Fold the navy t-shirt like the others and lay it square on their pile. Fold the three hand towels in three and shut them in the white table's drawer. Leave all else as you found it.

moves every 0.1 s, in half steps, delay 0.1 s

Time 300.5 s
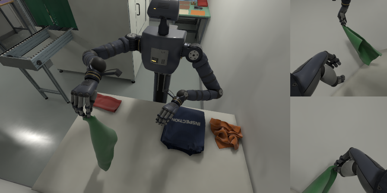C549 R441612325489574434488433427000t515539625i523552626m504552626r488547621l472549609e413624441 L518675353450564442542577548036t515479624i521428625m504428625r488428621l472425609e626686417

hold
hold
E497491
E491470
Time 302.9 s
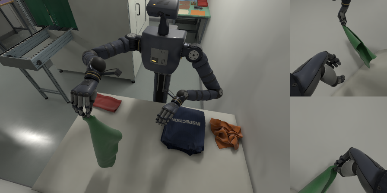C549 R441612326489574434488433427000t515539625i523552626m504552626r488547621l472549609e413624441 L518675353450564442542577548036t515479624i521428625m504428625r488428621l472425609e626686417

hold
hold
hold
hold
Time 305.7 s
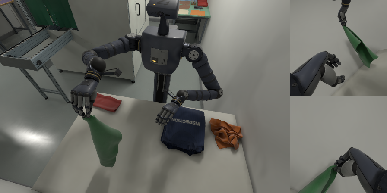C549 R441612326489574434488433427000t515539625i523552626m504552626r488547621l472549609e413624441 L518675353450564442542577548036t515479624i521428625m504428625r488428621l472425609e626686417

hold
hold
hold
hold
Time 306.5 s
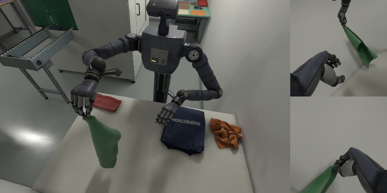C549 R441612326489574434488433427000t515539625i523552626m504552626r488547621l472549609e413624441 L518675353450564442542577548036t515479624i521428625m504428625r488428621l472425609e626686417

hold
hold
hold
hold
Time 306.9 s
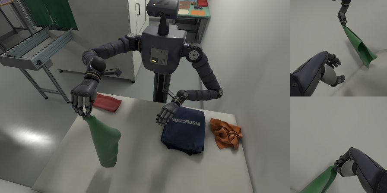C549 R441612326489574434488433427000t515539625i523552626m504552626r488547621l472549609e413624441 L518675353450564442542577548036t515479624i521428625m504428625r488428621l472425609e626686417

hold
hold
hold
hold
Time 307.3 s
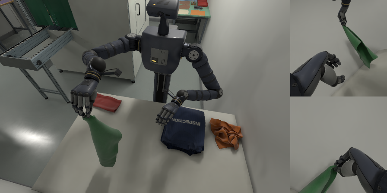C549 R441612326489574434488433427000t515539625i523552626m504552626r488547621l472549609e413624441 L518675353450564442542577548036t515479624i521428625m504428625r488428621l472425609e626686417

hold
hold
hold
R506494504500506500500 L491496504490496502500t500504500i500495500m500495500r500495500l500495500
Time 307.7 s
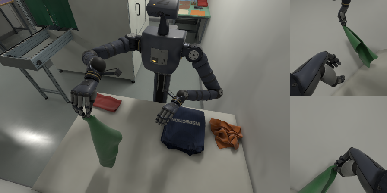C549 R441612326489574434488433427000t515539625i523552626m504552626r488547621l472549609e413624441 L518675353450564442542577548036t515479624i521428625m504428625r488428621l472425609e626686417

R512490508500512500500 L481494511483494506500t500507500i500493500m500493500r500493500l501494500
R518486509500514500500 L475492514479492507500l500494500
R518486509501514502500 L477492513478492506500l500497500
R517488508501512502500 L476492511478492506500
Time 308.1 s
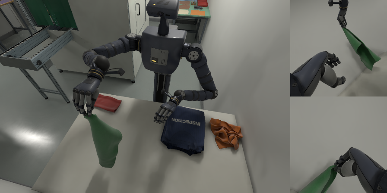C549 R443610327485574435483433428000t515539625i523552626m504552626r488547621l472549609e415623439 L515674355450557434538582542047t515484624i521422625m504422625r488421621l473420609e620694422

R515488509500512500500 L476494511479492507500
R515488509500514500500 L475494512479492507500
R518488509500514500500 L475492512477492508500
R517488508500514500500 L476492509477492508500e431534565
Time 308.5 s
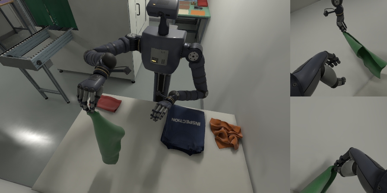C549 R446608328479574437476433430000t515539625i523552626m504552626r488547621l472549609e418621437 L510672357452543424532590531049t515485624i521421625m504421625r488421621l472418609e608703433

R517488508500514500500 L476492511479492507500e424530570
R515488509500514500500 L476492511479492507500e421524572
R515488509500512500500 L477494508478490506500e426516565
R515488509500514500500 L476496509480492505500e454506530
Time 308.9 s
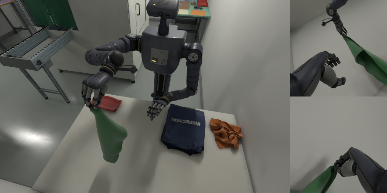C549 R449606330473574439469433432000t514539625i523552626m504552626r488547621l472549609e421619433 L505669358455528415525595518049t515485624i521421625m504421625r488421621l472418609e593710447

R515488509500514500500 L474494510480492505500e495498480
R516488506501514502500 L476492509478492506500e518494448
R518488505501514502500 L477490508477492508500e513494443
R519488507500514500500 L477492508477492508500e500494453
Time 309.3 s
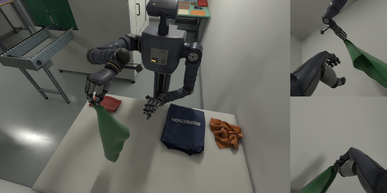C549 R452603332466574442463433436000t514539625i523552626m504552626r488547621l472549609e426615430 L499668360460513409521598505049t515485624i521421625m504421625r488421621l472418609e589710446

R515486509500514500500 L476492509477492506500
R513486509500514500500 L475492512478492506500
R517488508500512500500 L474492510478492506500
R517488508500512500500 L476492509479492507500
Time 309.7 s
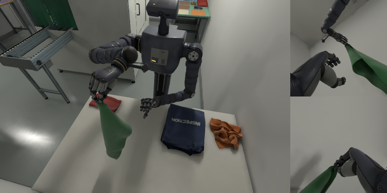C549 R455600334461574446457433440000t514539625i523552626m504552626r488547621l472549609e431612427 L495665362465496406516598489049t515485624i521421625m504421625r488421621l472418609e587708437

R517488508500514500500 L475494507479492507500
R517488508500514500500 L475494507479492507500
R515488509500514500500 L476492509478492506500e475488456
R515488509500514500500 L476492509478492506500e478484448
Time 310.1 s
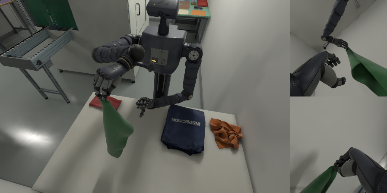C549 R459598335456574450451433444000t514539625i523552626m504552626r488547621l472549609e436609424 L489663364471479406511596475049t515485624i521421625m504421625r488421621l472418609e581707431

R517486508500514500500 L475492507480492505500e473482451
R517488508500514500500 L475492507481494507500e466484465
R515488509500512500500 L477494506481494507500e466482469
R510492507500508500500 L483496506486496504500e477488478
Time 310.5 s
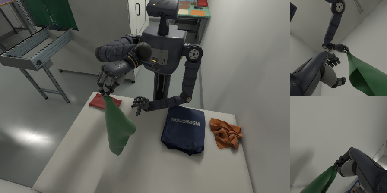C549 R462596337451574454445433450000t514539625i522551626m504552626r488547621l472549609e443606422 L484661366478464409509592461049t515485624i521421625m504421625r488421621l472418609e575704422

hold
R500500500
hold
hold
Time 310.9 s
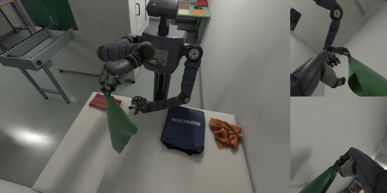C549 R463595338449574456444433452000t514539625i522551626m504552626r488547621l472549609e445605421 L482660367480458411508589456049t515485624i521421625m504421625r488421621l472418609e572702419

hold
L501498502
hold
hold
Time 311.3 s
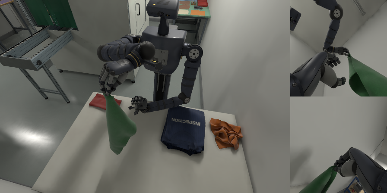C549 R463595338449574456444433452000t514539625i522551626m504552626r488547621l472549609e445605421 L482660367480458411508589456049t515485624i521421625m504421625r488421621l472418609e573702419

hold
hold
hold
hold
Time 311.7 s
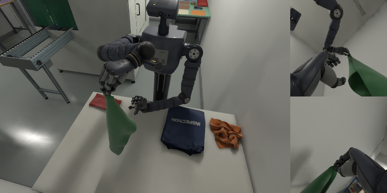C549 R463595338449574456444433452000t514539625i522551626m504552626r488547621l472549609e445605421 L482660367480458411508589456049t515485624i521421625m504421625r488421621l472418609e573702419

hold
hold
hold
hold
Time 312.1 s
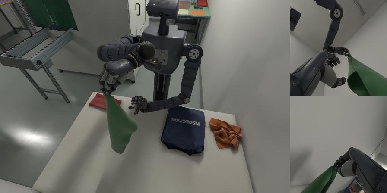C549 R463595338449574456444433452000t514539625i522551626m504552626r488547621l472549609e445605421 L482660367480458411508589456049t515485624i521421625m504421625r488421621l472418609e573702419

hold
hold
hold
hold
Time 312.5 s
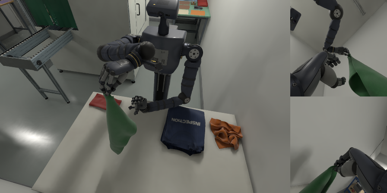C549 R463595338449574456444433452000t514539625i522551626m504552626r488547621l472549609e445605421 L482660367480458411508589456049t515485624i521421625m504421625r488421621l472418609e573702419

hold
hold
hold
hold
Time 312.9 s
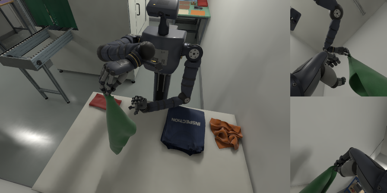C549 R463595338449574456444433452000t514539625i522551626m504552626r488547621l472549609e445605421 L482660367480458411508589456049t515485624i521421625m504421625r488421621l472418609e573702419

hold
hold
hold
hold
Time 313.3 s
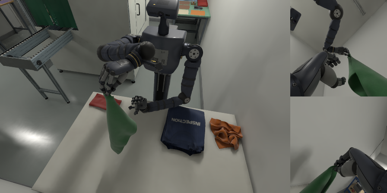C549 R463595338449574456444433452000t514539625i522551626m504552626r488547621l472549609e445605421 L482660367480458411508589456049t515485624i521421625m504421625r488421621l472418609e573702419

hold
hold
hold
hold
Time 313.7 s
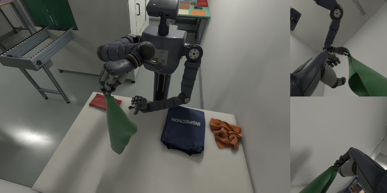C549 R463595338449574456444433452000t514539625i522551626m504552626r488547621l472549609e445605421 L482660367480458411508589456049t515485624i521421625m504421625r488421621l472418609e573702419

hold
hold
hold
hold
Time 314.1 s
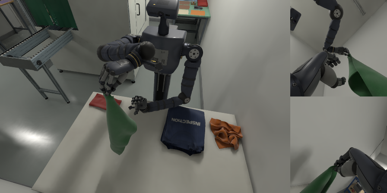C549 R463595338449574456444433452000t514539625i522551626m504552626r488547621l472549609e445605421 L482660367480458411508589456049t515485624i521421625m504421625r488421621l472418609e573702419

hold
hold
hold
hold
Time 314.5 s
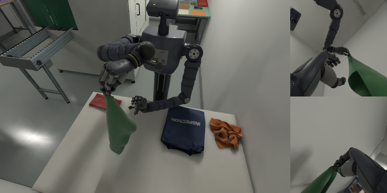C549 R463595338449574456444433452000t514539625i522551626m504552626r488547621l472549609e445605421 L482660367480458411508589456049t515485624i521421625m504421625r488421621l472418609e573702419

hold
hold
hold
hold
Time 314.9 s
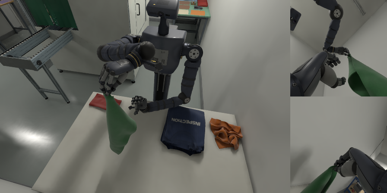C549 R463595338449574456444433452000t514539625i522551626m504552626r488547621l472549609e445605421 L482660367480458411508589456049t515485624i521421625m504421625r488421621l472418609e573702419

hold
hold
hold
hold
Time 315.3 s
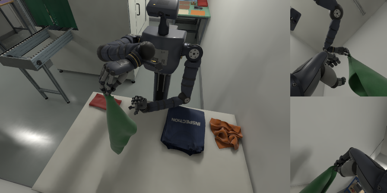C549 R463595338449574456444433452000t514539625i522551626m504552626r488547621l472549609e445605421 L482660367480458411508589456049t515485624i521421625m504421625r488421621l472418609e573702419

hold
hold
hold
hold
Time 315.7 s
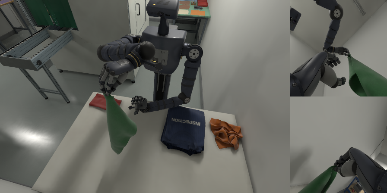C549 R463595338449574456444433452000t514539625i522551626m504552626r488547621l472549609e445605421 L482660367480458411508589456049t515485624i521421625m504421625r488421621l472418609e573702419

R500500500502500499500
R498500501507498492500
R496500500515498484500
R496502500519496480500e507486501
R496502500519496480500
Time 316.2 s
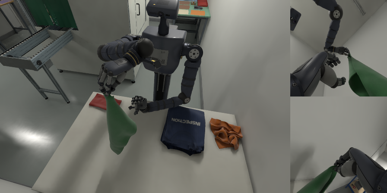C549 R462595338456581462440441446000t514539625i522551626m504552626r488547621l472549609e445605421 L482660367480458411508589456049t515485624i521421625m504421625r488421621l472418609e573702419

R496502500519496480500
R495502498519496480500
R495504498519496480500
R495504498519496480500
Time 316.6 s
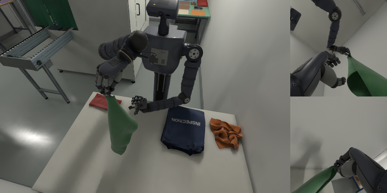C549 R462596338470591473434459437000t514539625i522551626m504552626r488547621l472549609e447602421 L482660367480458411508589456049t515485624i521421625m504421625r488421621l472418609e573702419

R495504498518496481500
R493502499518496481500
R494502501519496480500
R496504500519496480500
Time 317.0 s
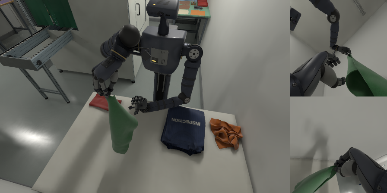C549 R461598338484598485431479430000t514539625i522551626m504552626r488547621l472549609e451600421 L482660367480458411508589456049t515485624i521421625m504421625r488421621l472418609e573702419

R495506498520496482500e526474503
R494504496518496483500
R492502497518498481500e538462507
R497504497518496481500
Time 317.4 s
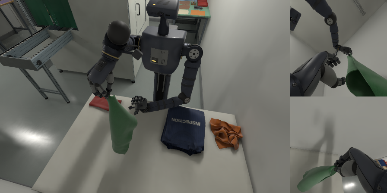C549 R460599338499600500432499427000t514539625i522551626m504552626r488547621l472549609e456595421 L482660367480458411508589456049t515485624i521421625m504421625r488421621l472418609e573702419

R496500502510498489500
hold
R498500501
L498500501
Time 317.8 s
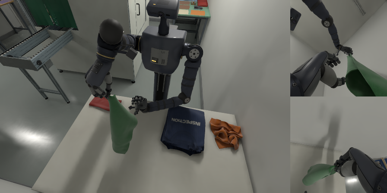C549 R460599338506600506433508426000t514539625i522551626m504552626r488547621l472549609e463590422 L483660367480458411508589456049t515485624i521421625m504421625r488421621l472418609e573702419

hold
hold
hold
hold
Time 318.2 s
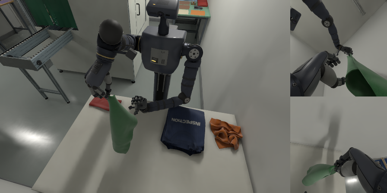C549 R460599338505600506433508426000t514539625i522551626m504552626r488547621l472549609e463591422 L482660367480458411508589456049t515485624i521421625m504421625r488421621l472418609e573702419

hold
hold
hold
hold
hold
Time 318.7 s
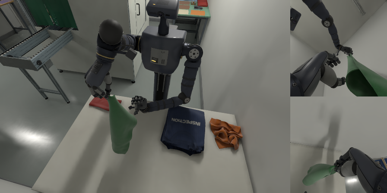C549 R460599338505600506433508426000t514539625i522551626m504552626r488547621l472549609e463591422 L482660367480458411508589456049t515485624i521421625m504421625r488421621l472418609e573702419

hold
hold
R500500500502500499500
hold
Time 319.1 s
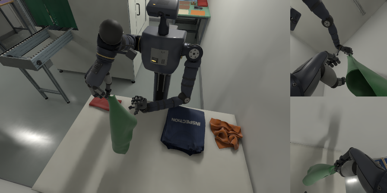C549 R460599338505600506433508426000t514539625i522551626m504552626r488547621l472549609e463591422 L482660367480458411508589456049t515485624i521421625m504421625r488421621l472418609e573702419

hold
hold
hold
hold
hold
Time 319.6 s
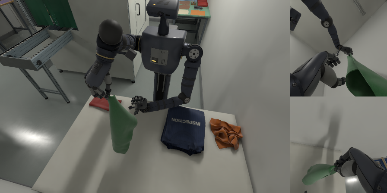C549 R460600338506600507433509426000t514539625i522551626m504552626r488547621l472549609e464590422 L482660367480458411508589456049t515485624i521421625m504421625r488421621l472418609e573702419

hold
hold
L479500497496488500500
L457498493494478501500e435484493
L448496493491474500500e426476483
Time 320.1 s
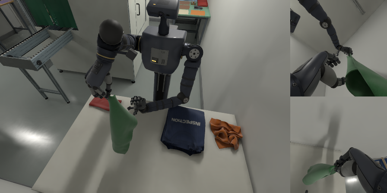C549 R460599338506600507433509426000t514539625i522551626m504552626r488547621l472549609e464590422 L480660366485456411510589455049t515485624i521421625m504421625r488421621l472418609e570702419

L452496491491474500500e431470479
L460494490493474499500e435468479
L470492487494474501500e441464481
L478492486493474499500e445464481
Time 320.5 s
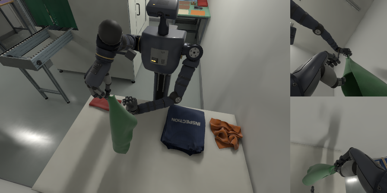C549 R460600338506600507433509426000t514539625i522551626m504552626r488547621l472549609e464590422 L471659364502451413519586452049t515485624i521421625m504421625r488421621l472418609e555696415

L481492482493476499500e452464482
L488488479496484500500e469472481
L496486478e490480478
R503498501 L504482476e503482474
